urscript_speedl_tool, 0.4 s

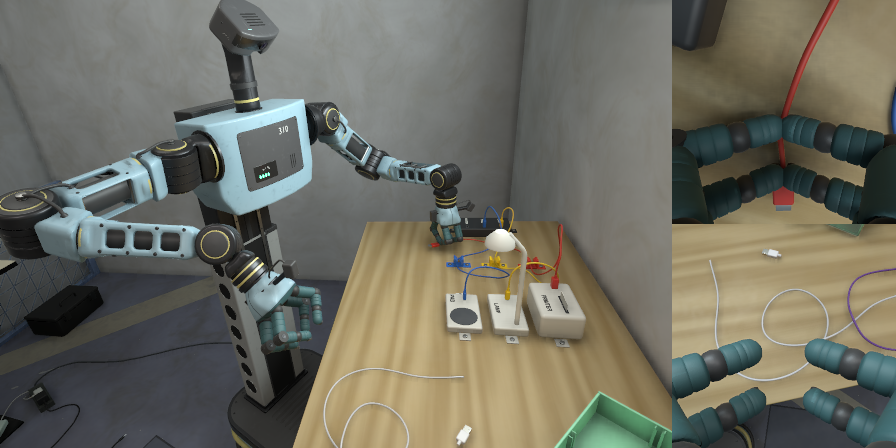R -88 448 504, 61 74 -27, -40 0 -92, 24, tips 19 -20 109, 19 20 109, -19 20 109, -19 -20 109. L 276 612 1054, 2 100 -3, 22 -4 -98, 0, tips 19 5 110, 19 -7 110, -19 -7 109, -19 6 109. Base. Camera 617, -5 43 90, 99 11 0

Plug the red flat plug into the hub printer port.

speedl(in_tool([0.000, 0.000, 0.000, 0.00, 0.00, 0.00]), a=5) # right
rq_move(201) # right
set_thumb([0.000, 0.000, 0.000]) # right
set_index([0.000, 0.000, 0.000]) # right
set_middle([0.000, 0.000, 0.000]) # right
set_ring([0.000, 0.000, 0.000]) # right
speedl(in_tool([0.066, -0.001, -0.049, -0.51, 0.50, 0.51]), a=5) # left
rq_move(255) # left
set_thumb([0.000, -0.004, -0.005]) # left
set_index([0.000, 0.005, -0.005]) # left
set_middle([0.000, 0.008, -0.006]) # left
set_ring([0.000, -0.005, -0.004]) # left
set_base([0.000, 0.000, 0.000])
